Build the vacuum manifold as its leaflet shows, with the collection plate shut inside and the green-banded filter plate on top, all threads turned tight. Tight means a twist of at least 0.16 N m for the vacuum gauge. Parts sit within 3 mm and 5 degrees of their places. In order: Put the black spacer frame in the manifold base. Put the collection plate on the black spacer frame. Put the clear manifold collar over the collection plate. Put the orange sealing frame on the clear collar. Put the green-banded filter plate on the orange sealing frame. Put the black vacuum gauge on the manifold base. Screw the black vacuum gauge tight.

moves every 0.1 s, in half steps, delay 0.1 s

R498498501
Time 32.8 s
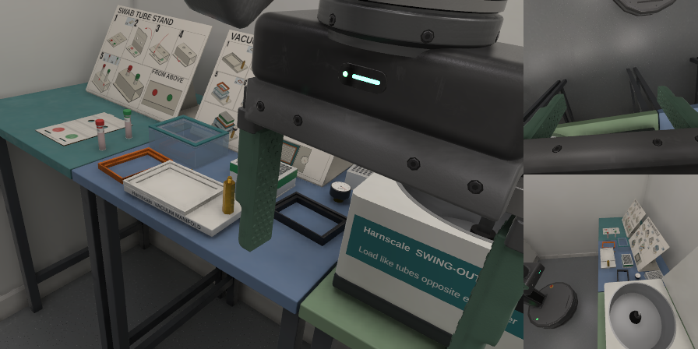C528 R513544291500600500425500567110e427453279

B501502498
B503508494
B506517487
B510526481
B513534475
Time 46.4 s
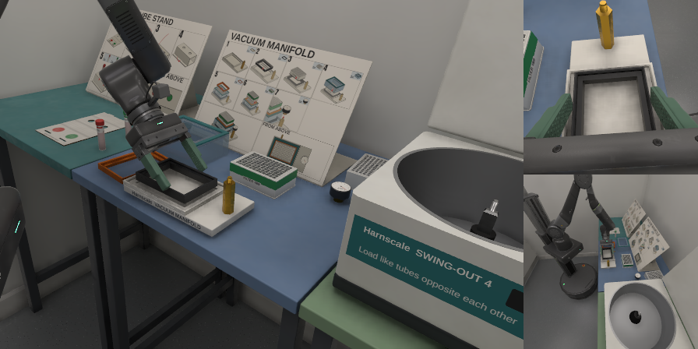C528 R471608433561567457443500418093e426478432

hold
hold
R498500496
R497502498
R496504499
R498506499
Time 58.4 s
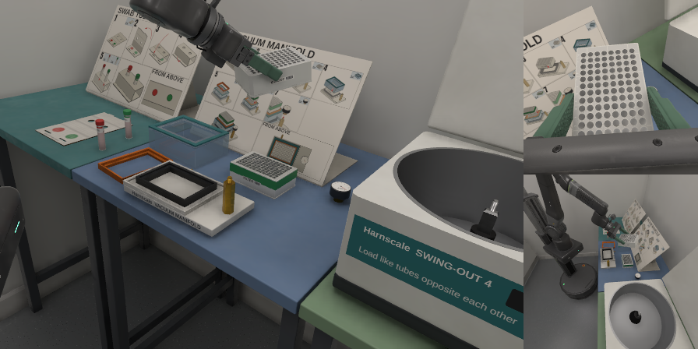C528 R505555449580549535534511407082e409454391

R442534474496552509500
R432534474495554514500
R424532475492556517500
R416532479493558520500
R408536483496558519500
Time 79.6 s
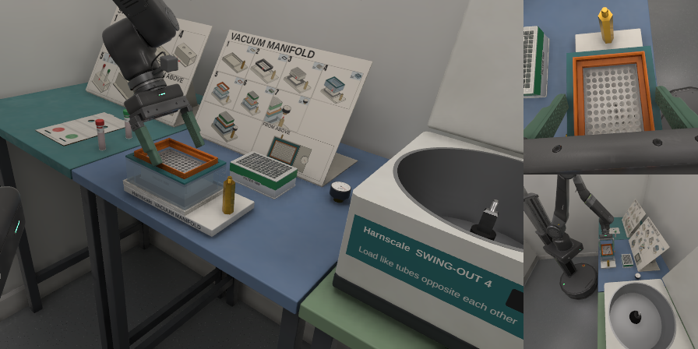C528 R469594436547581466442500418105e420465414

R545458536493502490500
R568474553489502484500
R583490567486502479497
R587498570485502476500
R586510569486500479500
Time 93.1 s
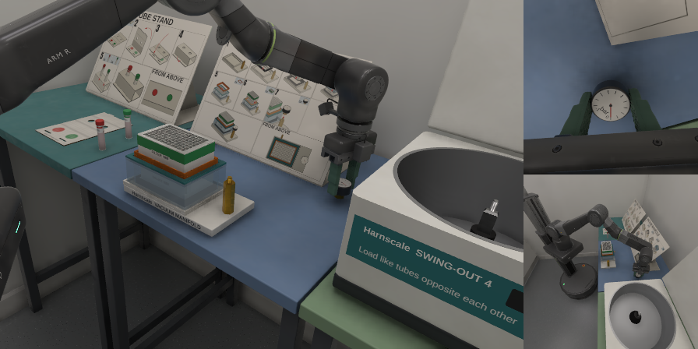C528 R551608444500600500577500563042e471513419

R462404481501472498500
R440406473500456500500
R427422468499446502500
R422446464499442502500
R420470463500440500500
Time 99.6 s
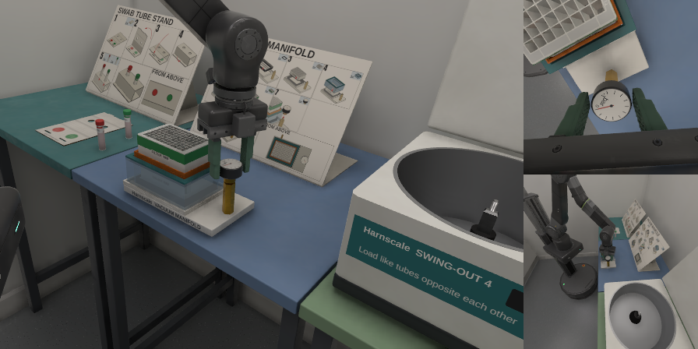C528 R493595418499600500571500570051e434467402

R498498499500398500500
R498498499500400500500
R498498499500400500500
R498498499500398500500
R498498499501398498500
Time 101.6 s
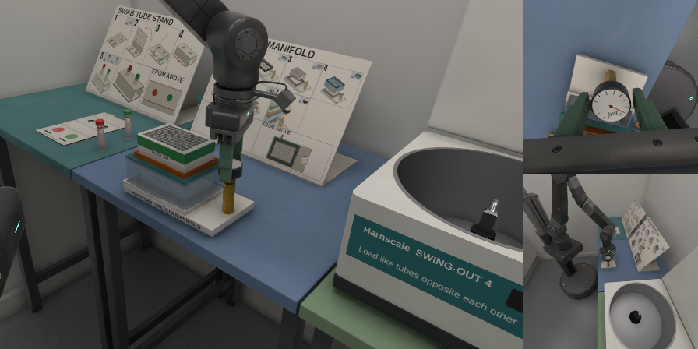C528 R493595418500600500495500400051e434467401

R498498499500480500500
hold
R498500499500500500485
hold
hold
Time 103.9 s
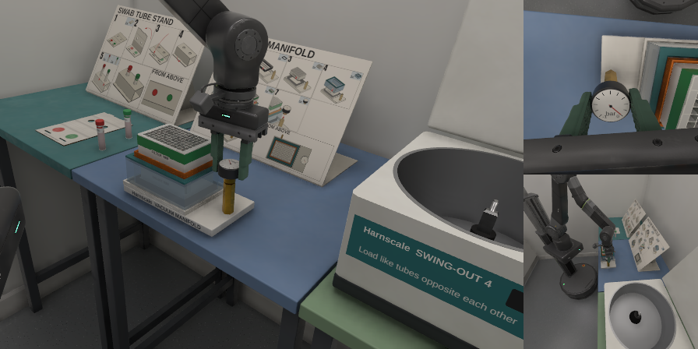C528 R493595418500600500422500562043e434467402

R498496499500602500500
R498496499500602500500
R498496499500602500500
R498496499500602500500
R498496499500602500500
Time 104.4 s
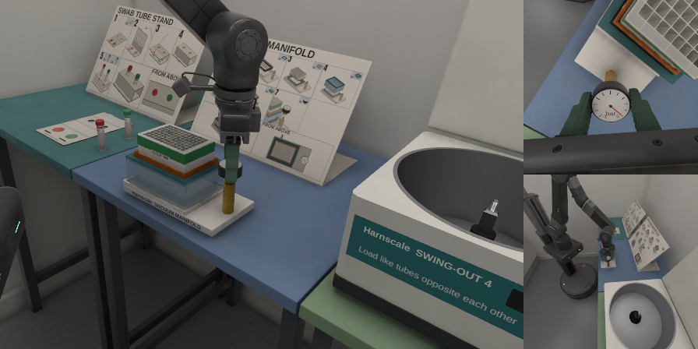C528 R493595418500600500508500600043e434467402

R498496499500602500500
R498496499500602500500
R498496499500602500500
R498496499500602500500
R498496499500602500500
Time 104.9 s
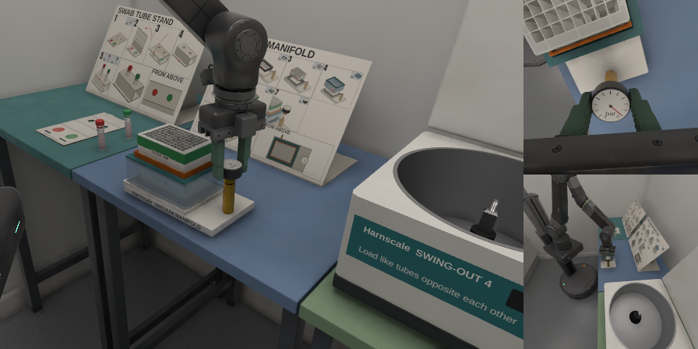C528 R493595418500600500591500540043e434467402

R498496499500602500500
R498496499500602500500
R498496499499602502500
R498496499500600500500
R498496499500594500510
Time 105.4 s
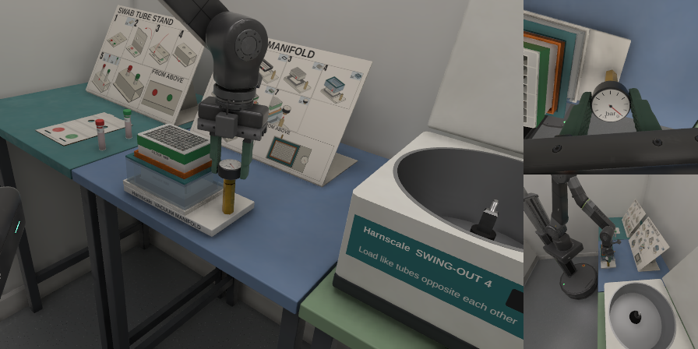C528 R493595418500600500585500448043e434467402

R498496499500560500508
hold
hold
R497498498500492500500
R497500498500456500500
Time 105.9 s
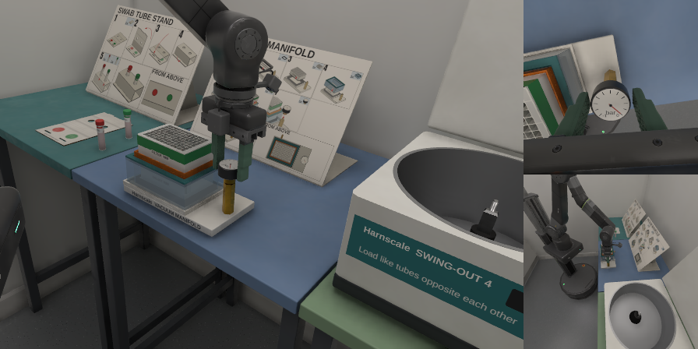C528 R493595418500600500576500436051e434467402

R498500499500418500500
R498500499500402500500
R498498499500398500500
R498498499500398500500
R497498500502398501500
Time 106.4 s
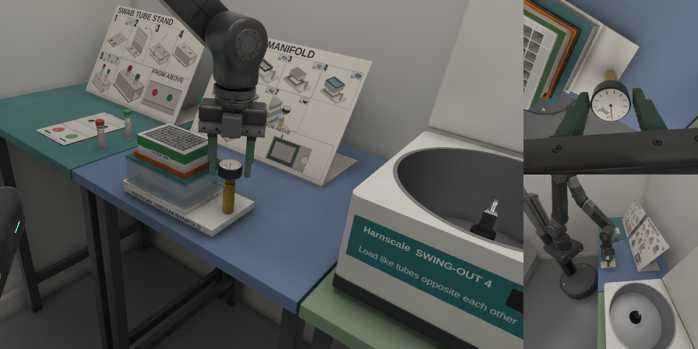C528 R493595418500600500596500529051e434467402

R497498500502398501500
R498498499500398500500
R497498498500398500500
R497500498500400500500
R498500499500400500500
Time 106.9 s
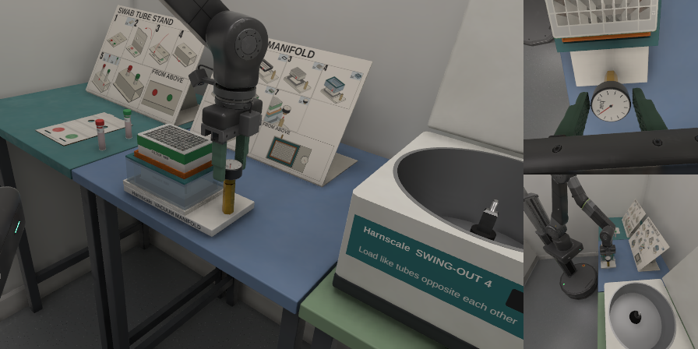C528 R493595418500600500539500592051e434467402

R498498499500398500500
R498498499500398500500
R498498499500398500500
R498498499500398500500
R498498499500398500500
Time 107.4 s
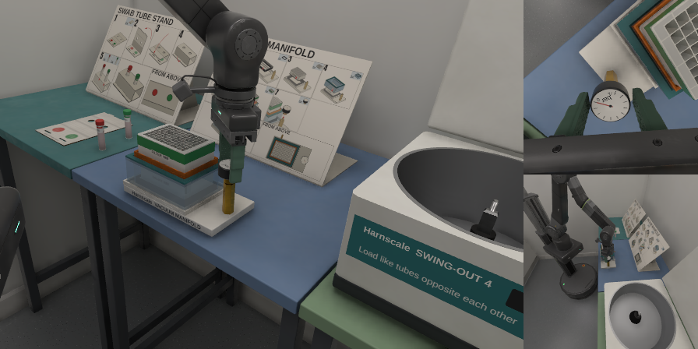C528 R493595418500600499438500578051e434467402

R498498499502398501500
R498498499502398501500
R498500499501398498500
R498500499501398498500
R498498499500400500500
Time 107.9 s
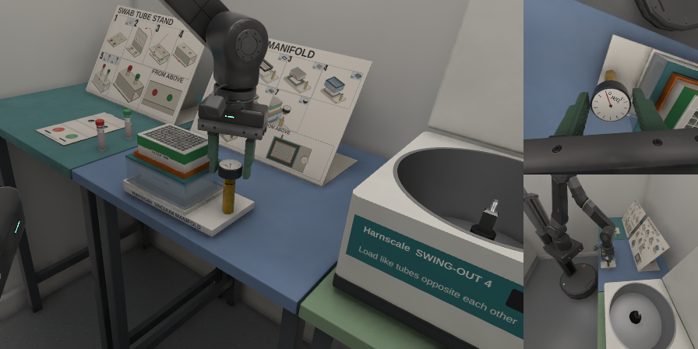C528 R493595418500600500400500501051e434467402

R498498499500400500500
R497498498500398500500
R497498498500398500500
R498498499501398498500
R498498499501398498500
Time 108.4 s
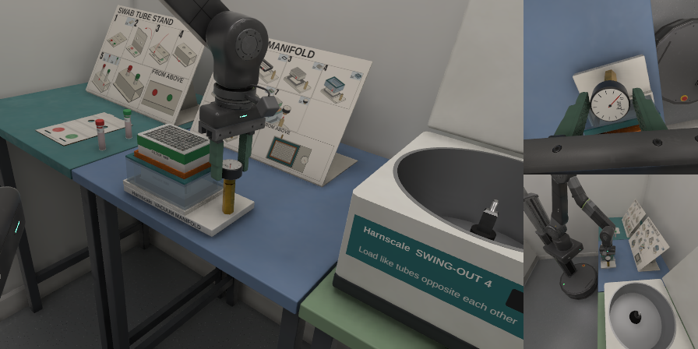C528 R493595418500600500443500418051e434467402

R498498499500398500500
R498498499500406500500
R498500499500442500500
R498500499500480500500
hold
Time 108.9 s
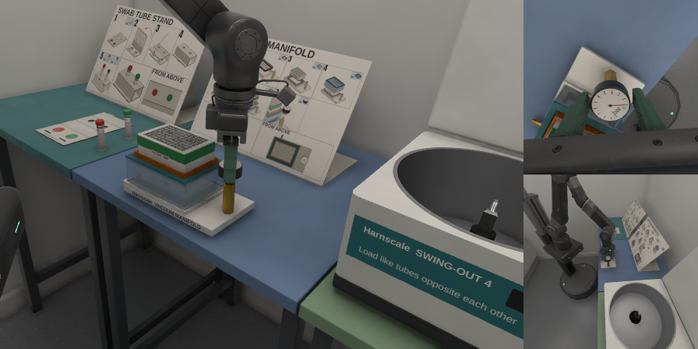C528 R493595418500600500505500400051e434467402

R498498499500500500485
hold
hold
hold
hold
hold
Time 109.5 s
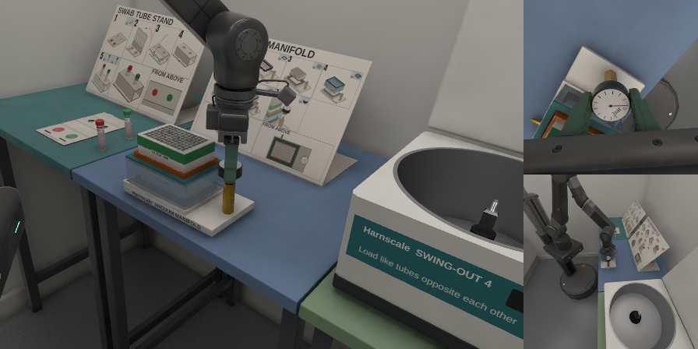C528 R493595418500600500505500400043e434467402

hold
R498498499500500500504
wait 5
R498498499500544500500
R498498499500588500500
R498498499500602500500
R498498499500602500500
R498498499500602500500
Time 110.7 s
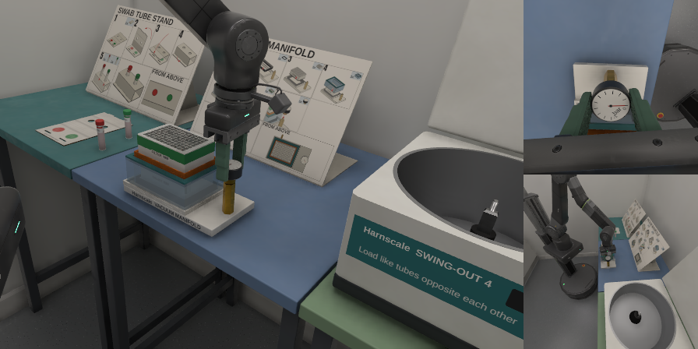C528 R493595418499600500430500429043e434467402

R498498499500602500500
R498498499498602499500
R498498499498600499500
R498498499500600500500
R498498499500602500500
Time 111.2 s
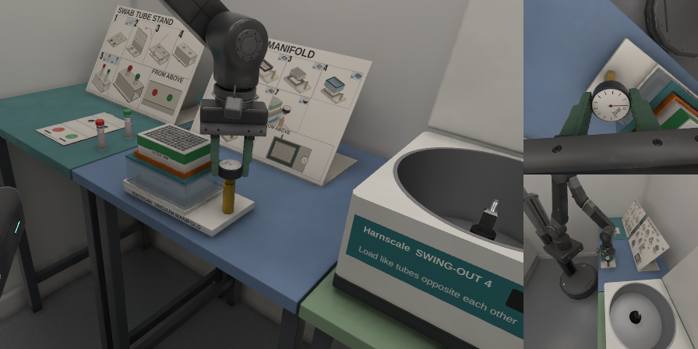C528 R493595418500600500400500508043e434467402

R498498499500602500500
R498498499500602500500
R498498499500602500500
R498498499500602500500
R498498499500602500500
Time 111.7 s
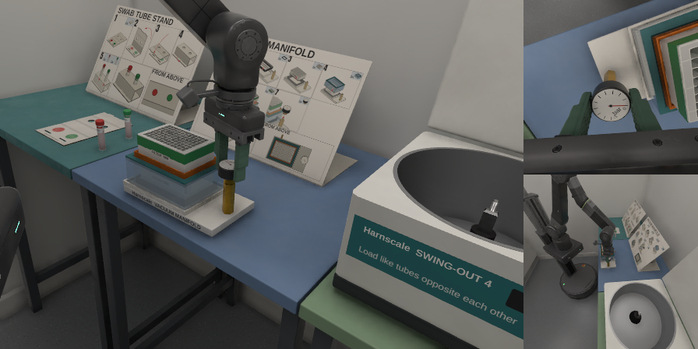C528 R493595418500600500451500587043e434467402

R498498499500602500500
R498498499500602500500
R497498498500602500500
R497498498500602500500
R498498499499602502500
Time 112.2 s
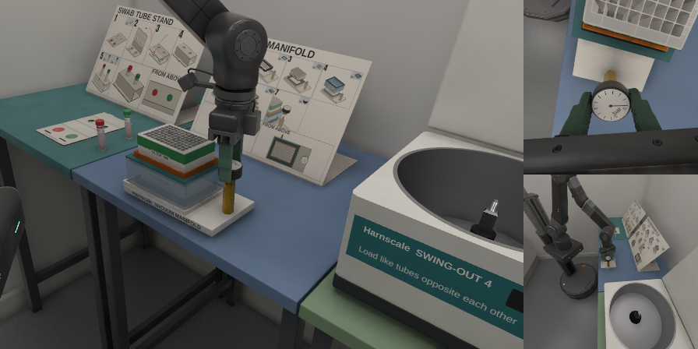C528 R493595418500600500553500585043e434467402

R498498499499602502500
R498498499500602500500
R497498498500602500500
R497498498499602502500
R497498498499602502500
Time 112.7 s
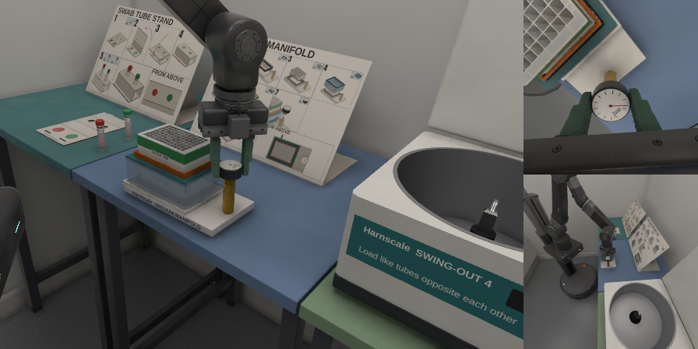C528 R493595418500600500600500503043e434467402

R497498498500602500500
R497498498500602500500
R498498499499594502510
R498498499499558502508
R498498499500520500500
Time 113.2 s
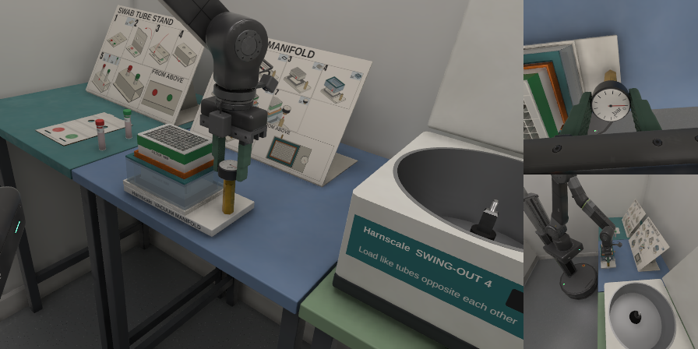C528 R493595418500600500576500435043e435467402

hold
hold
hold
R498500499500494500500
R497500500500458500500
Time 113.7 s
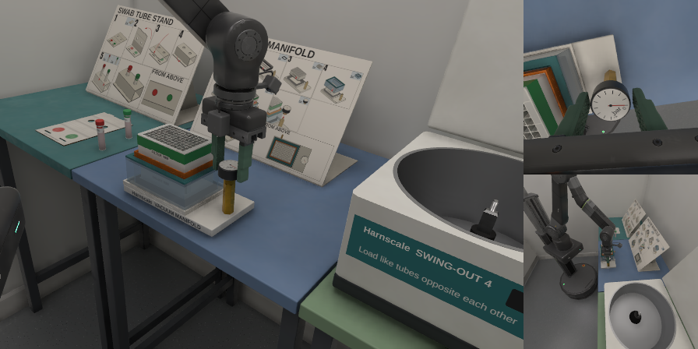C528 R493595418500600500576500435051e435467402

R496498499500418500500
R497498498500400500500
R498498499500398500500
R498498499500398500500
R498498499502398501500
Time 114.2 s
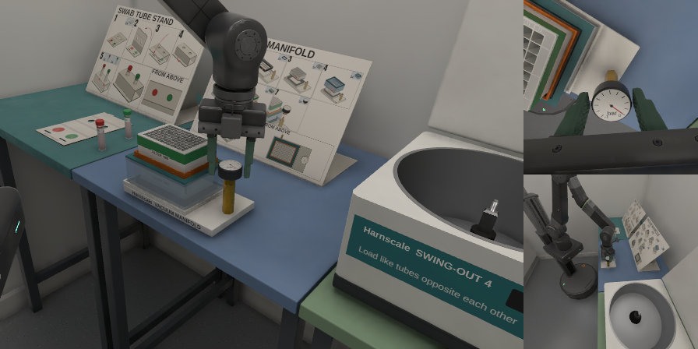C528 R493595418500600500596500529051e434467402

R498498499502398501500
R498500499500398500500
R498500499500398500500
R498498499500400500500
R498498499500400500500
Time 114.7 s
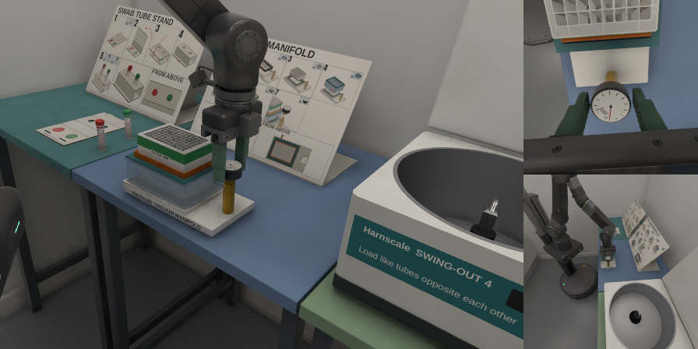C528 R493595418500600500530501595051e435467402

R498498499500398500500
R498498499502398501500
R498498499502398501500
R498498499501398498500
R498498499501398498500
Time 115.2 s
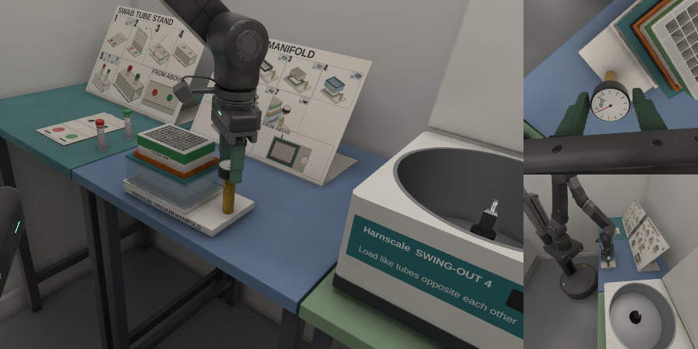C528 R493595418500600500446500584051e434467402

R497498498500398500500
R498500499500398500500
R498500499500398500500
R498498499500398500500
R498498499500398500500
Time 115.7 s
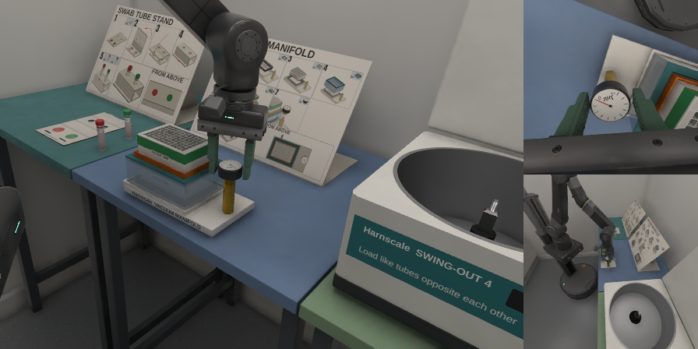C528 R493595418499600500400499492051e435467402

R498498499501400498500
R498498499501400498500
R498498499500398500500
R498500499500398500500
R498500499500398500500
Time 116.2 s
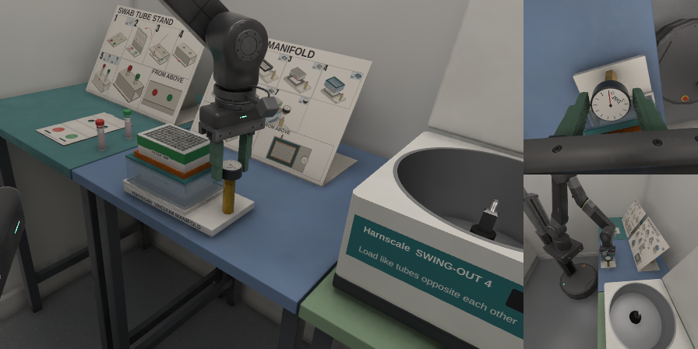C528 R493595418500600500451500413051e435467402

R497498498500398500500
R498498499500406500500
R498498499500442500500
R498498499500480500500
hold
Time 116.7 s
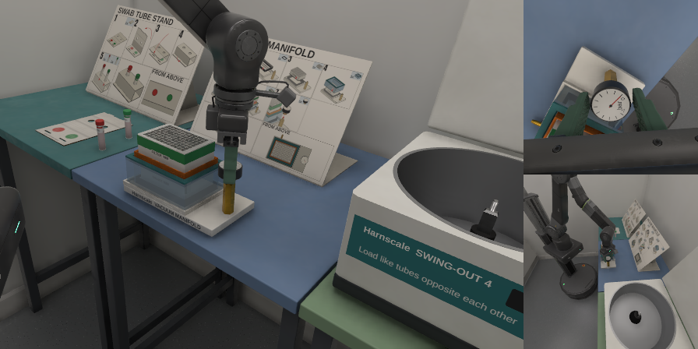C528 R493595418500600499504499400051e435467402

R498498499501500498460
R498498499501500498460
R498498499500502500460
hold
hold
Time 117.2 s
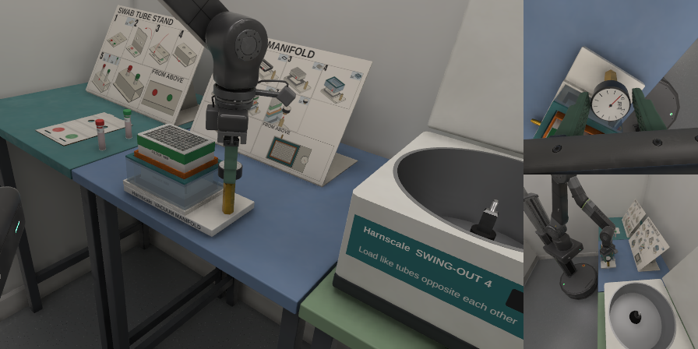C528 R493595418500600500504500400043e434467402

R496500499500500500490
R496500499500500500490
R497500498500500500490
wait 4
R496500499500542500500
R496500499500584500500
R496500499500600500500
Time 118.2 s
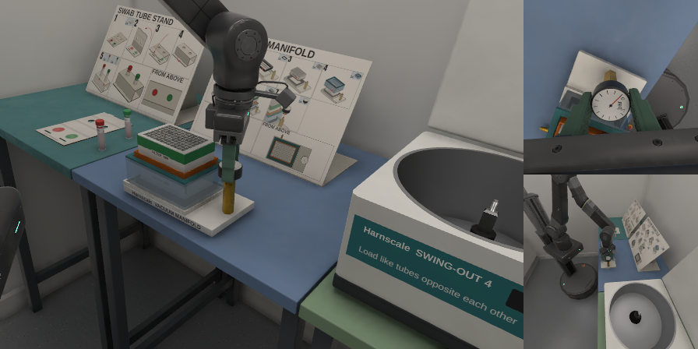C528 R493595418500600500473500404043e434467402

R496500499500602500500
R496500499500602500500
R497500498500602500500
R497500498500602500500
R496500499500602500500
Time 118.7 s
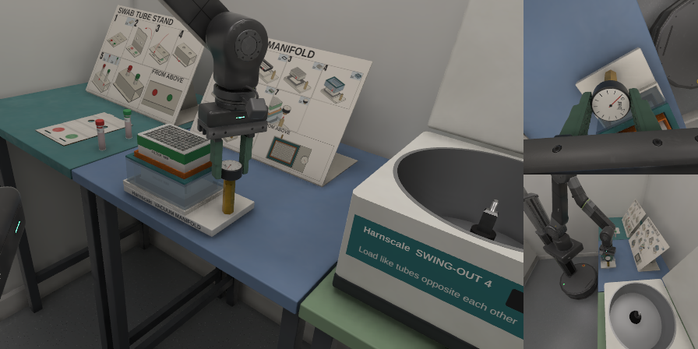C528 R493595418500600500403500477043e434467402

R496500499500602500500
R496500499500602500500
R496500499500602500500
R496500499500602500500
R496500499500602500500
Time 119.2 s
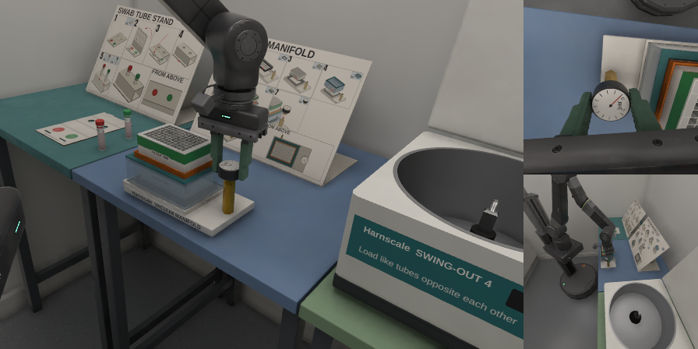C528 R493595418500600500425500567043e434467402

R497500498500602500500
R497500498500602500500
R496500499499602502500
R496500499499602502500
R496500499500602500500
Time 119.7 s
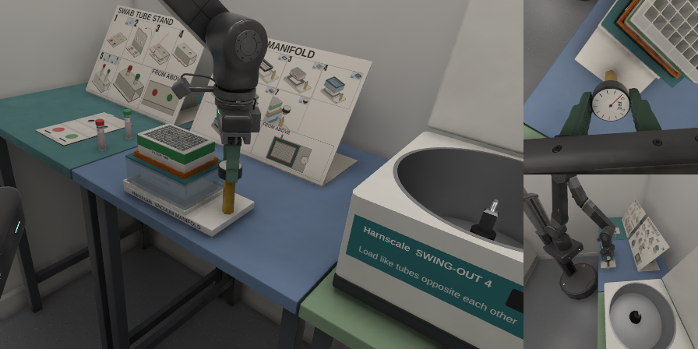C528 R493595418500600500503500600043e434467402

R496500499500602500500
R496500499499602502500
R496500499499602502500
R496500499500602500500
R496500499500602500500
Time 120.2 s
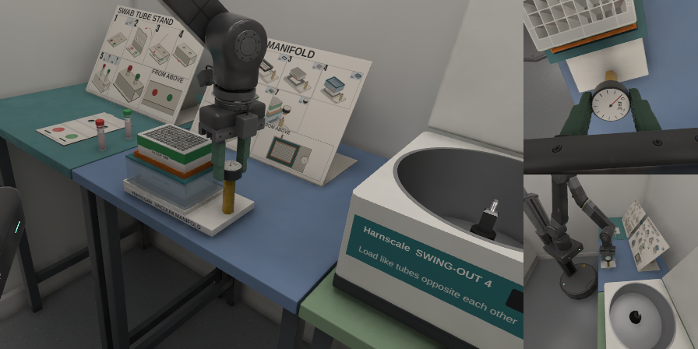C528 R493595418500600500589500546043e434467402

R496500499499602502500
R496500499499592502500
R496500499500580500500
R496500499500574500500
R496500499500574500500
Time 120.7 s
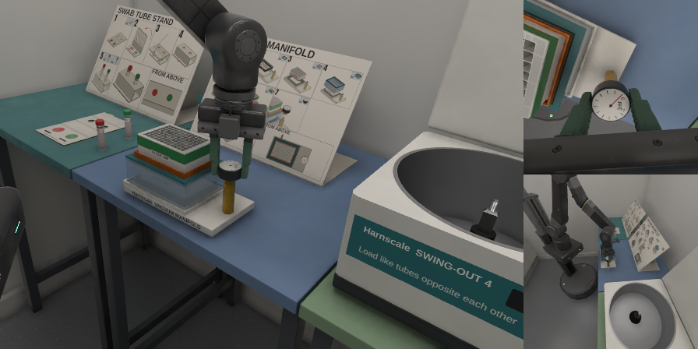C528 R493596418500600500597500476043e434467402

R497500498502576501500
R497500498502572501500
R497500498500548500500
hold
R497500500
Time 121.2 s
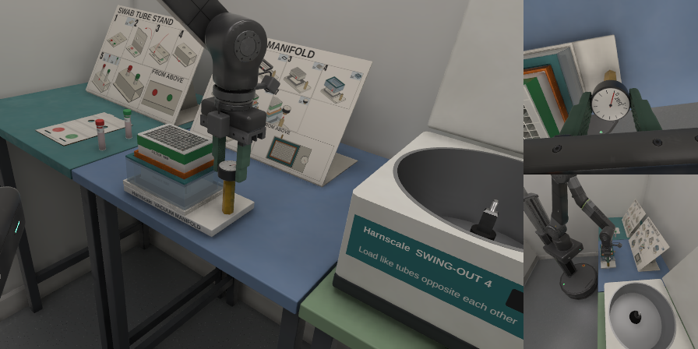C528 R493596418500600500576500435043e434467402

hold
R497500500500504500519
hold
hold
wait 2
R498498499500500500500
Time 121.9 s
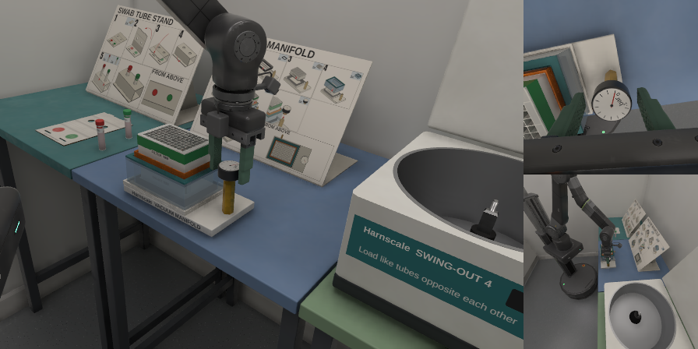C528 R493596418500600500575500434061e435467402

R498496499
R498484499
R498470499
R497448498
R494430495
R480422490
